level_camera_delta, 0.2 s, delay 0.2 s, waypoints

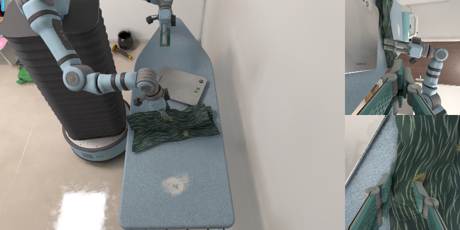R -26 828 589, 24 96 12, 19 8 -98, 34. L -29 704 866, 0 22 -98, -4 -98 -22, 0. Camera 1735, 0 82 57, 100 -1 0

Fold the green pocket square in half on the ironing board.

R501500500500500499500 L501500500500500500500
